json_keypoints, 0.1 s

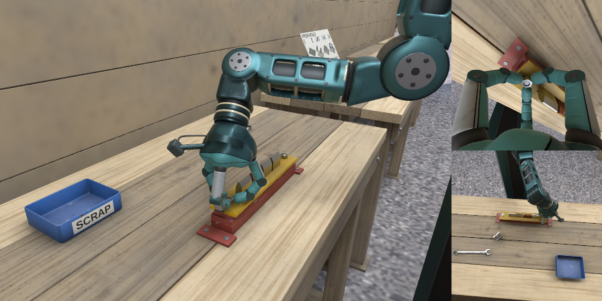R 372 31 49, 0 0 -100, -20 -98 0, 17, tips 0 -17 136, 15 8 136, -15 9 136. Base. Camera 301 563 389, 13 -91 -40, -99 -15 1
{"arm": {"points": [372.6, 31.2, 168.6, 375.8, 49.1, 48.5, 368.4, 12.5, 48.7], "thumb": [0.0, -16.9, 135.8], "index": [14.5, 8.4, 135.8], "middle": [-15.0, 8.7, 135.7]}, "base": [0.0, 0.0, 0.000]}

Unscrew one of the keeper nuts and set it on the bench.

{"arm": {"points": [372.3, 31.4, 168.3, 383.4, 45.1, 48.3, 360.9, 16.6, 48.4], "thumb": [0.0, -15.5, 135.8], "index": [13.0, 7.4, 135.8], "middle": [-14.0, 7.7, 135.6]}, "base": [0.1, 0.0, 0.000]}
